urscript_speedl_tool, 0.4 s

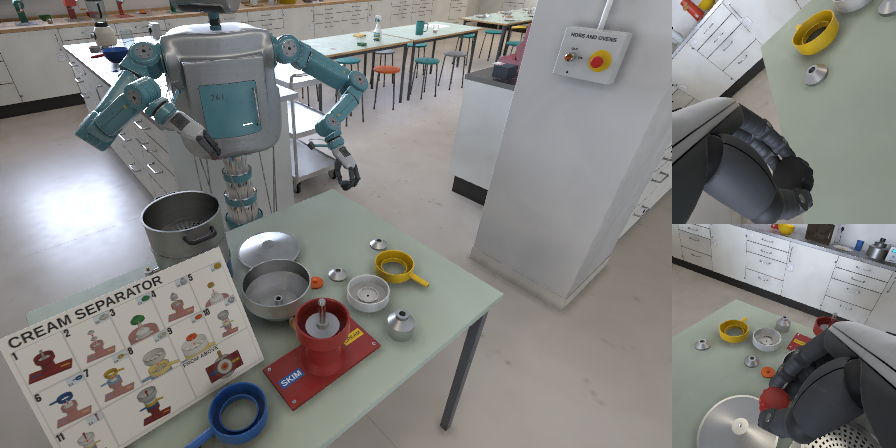R -346 462 1016, 36 87 34, 69 0 -73, 20, tips 15 28 125, 21 63 126, 4 63 125. L 38 710 1279, 0 100 0, -76 0 65, 29, tips 16 -24 124, 21 -69 125, 4 -67 125. Base. Camera 824, 0 57 82, 100 0 0

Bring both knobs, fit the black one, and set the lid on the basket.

speedl(in_tool([0.000, 0.000, 0.000, 0.00, 0.00, 0.00]), a=5) # right
rq_move(241) # right
set_thumb([0.000, 0.000, 0.000]) # right
set_index([0.000, 0.000, 0.000]) # right
set_middle([0.000, 0.000, 0.000]) # right
speedl(in_tool([0.000, 0.000, 0.000, 0.00, 0.00, 0.00]), a=5) # left
rq_move(217) # left
set_thumb([0.000, 0.000, 0.000]) # left
set_index([0.000, 0.000, 0.000]) # left
set_middle([0.000, 0.000, 0.000]) # left
set_base([0.128, -0.287, 0.002])
